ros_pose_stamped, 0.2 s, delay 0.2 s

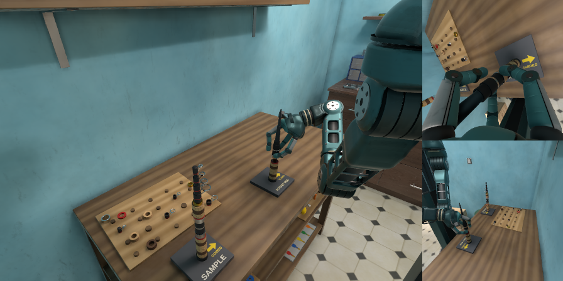R 377 -285 153, 40 37 -84, -80 -30 -52, 26, tips 0 -19 150, 20 11 153, -19 11 152. Base. Camera 110 446 625, 53 -69 -49, -80 -60 -3
pose: {position: {x: 0.3771, y: -0.2847, z: 0.1529}, orientation: {x: -0.805, y: 0.520, z: -0.071, w: 0.277}}
gripper: {position: 0.0264}
thumb: {thumb_x: 0.0000, thumb_y: -0.0190, thumb_z: 0.1504}
index: {index_x: 0.0199, index_y: 0.0115, index_z: 0.1526}
middle: {middle_x: -0.0195, middle_y: 0.0113, middle_z: 0.1520}
base: {forward: 0.0000, left: 0.0000, turn_left: 0.000}

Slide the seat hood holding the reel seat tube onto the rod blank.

pose: {position: {x: 0.3771, y: -0.2845, z: 0.1315}, orientation: {x: -0.805, y: 0.520, z: -0.071, w: 0.277}}
gripper: {position: 0.0115}
thumb: {thumb_x: 0.0000, thumb_y: -0.0196, thumb_z: 0.1504}
index: {index_x: 0.0128, index_y: 0.0074, index_z: 0.1497}
middle: {middle_x: -0.0139, middle_y: 0.0081, middle_z: 0.1498}
base: {forward: 0.0002, left: 0.0000, turn_left: 0.000}
